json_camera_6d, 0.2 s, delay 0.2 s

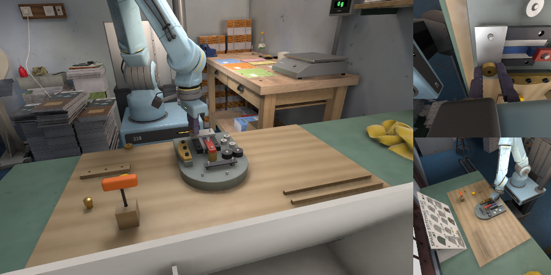R -43 -33 683, 4 90 44, 42 39 -82, 24. Camera 349, -4 -90 -44
{"arm": {"position": [-0.043, -0.033, 0.683], "rotation": [0.908, -0.221, 0.355, 0.416, 0.387, -0.823], "gripper": 0.024}}

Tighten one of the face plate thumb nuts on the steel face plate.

{"arm": {"position": [-0.033, -0.032, 0.682], "rotation": [0.890, 0.164, -0.425, -0.453, 0.410, -0.791], "gripper": 0.000}}
